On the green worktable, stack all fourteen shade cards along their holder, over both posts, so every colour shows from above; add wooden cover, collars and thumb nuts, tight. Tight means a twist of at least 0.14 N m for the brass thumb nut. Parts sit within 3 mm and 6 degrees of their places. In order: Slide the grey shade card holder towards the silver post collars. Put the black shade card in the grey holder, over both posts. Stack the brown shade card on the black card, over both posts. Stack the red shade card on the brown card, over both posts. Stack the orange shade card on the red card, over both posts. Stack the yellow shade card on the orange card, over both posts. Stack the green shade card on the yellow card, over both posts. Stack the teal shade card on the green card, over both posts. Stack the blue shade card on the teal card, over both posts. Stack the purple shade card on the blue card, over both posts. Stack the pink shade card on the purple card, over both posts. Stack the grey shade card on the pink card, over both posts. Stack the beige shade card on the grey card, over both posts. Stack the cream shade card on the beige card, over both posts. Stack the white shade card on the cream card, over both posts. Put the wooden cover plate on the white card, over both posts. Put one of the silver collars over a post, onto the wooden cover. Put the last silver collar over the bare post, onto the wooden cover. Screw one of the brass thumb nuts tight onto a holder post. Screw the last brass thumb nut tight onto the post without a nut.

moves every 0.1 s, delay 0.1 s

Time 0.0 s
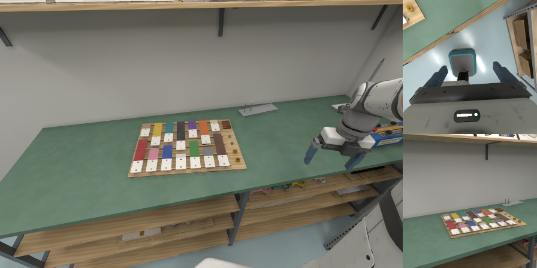C541 R600610339500600500598500480110e551519265

hold
B502500505
B507500519
B513501539
R499501502 B519501559
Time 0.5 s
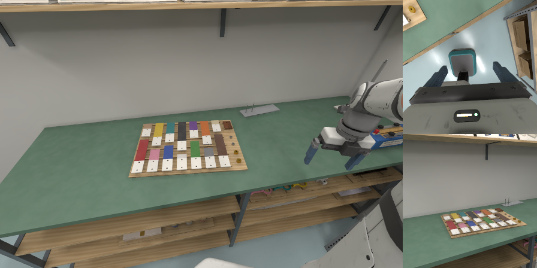C541 R600610339500600500598500480110e551519265

B523501574
R499500500 B525502584
R499500501 B524502587
B521503583
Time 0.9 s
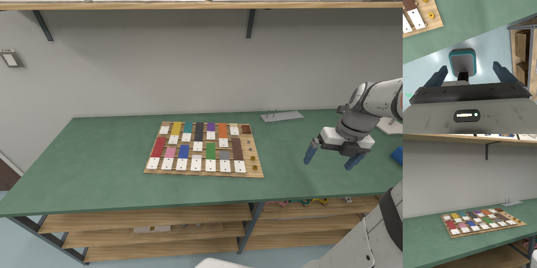C541 R599610339500600499598500480110e551519264

B516505567
B510506543
B506506524
R501499497 B512508514
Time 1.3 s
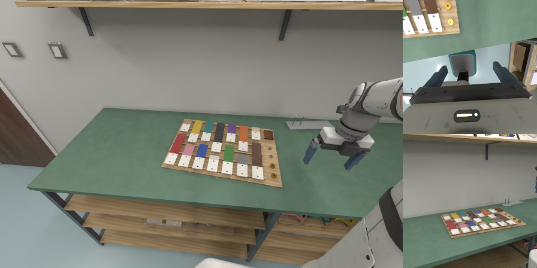C541 R599610339500600499598499480110e551519265

R500500500 B522508512
R500501502 B532507508
B538505504
B540505506
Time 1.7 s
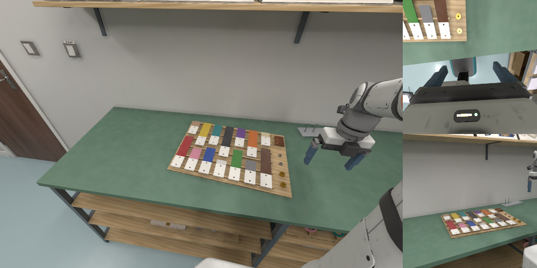C541 R600610339500600500598500480110e550519263

B537505507
B530505505
B520505500
hold
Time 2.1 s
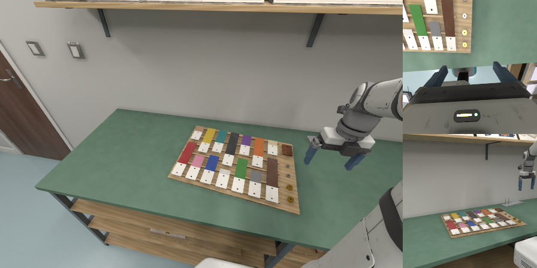C541 R600610338500600499598500480110e550519264

hold
R500499498
hold
hold
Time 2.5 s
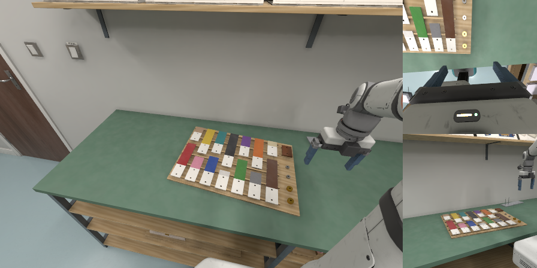C541 R600610339500600500598500480110e551519265

hold
hold
hold
hold
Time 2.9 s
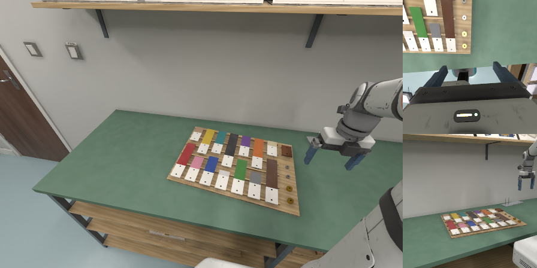C541 R600610339500600500598500480110e551519265

R505501507501500500460 B500500500
R510502515502501500460
R519504528503502499460
R527505538504504499500
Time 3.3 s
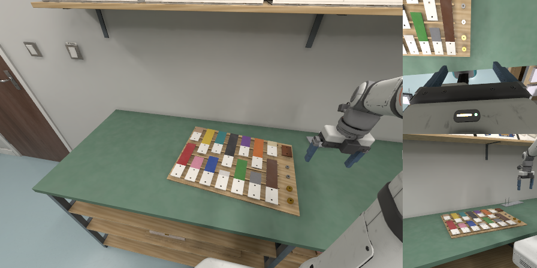C541 R603611343500600501598500479105e552520268

R533505546506505498460
R535506550507505498460
R536506551508505498462
R536506552509506497500
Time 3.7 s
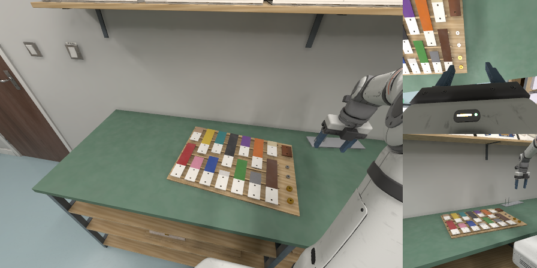C541 R617613363503600509596500472069e562524282

R537506553510506496500
R536506552510506496500
R537506552510507496500
R537506553510507496500
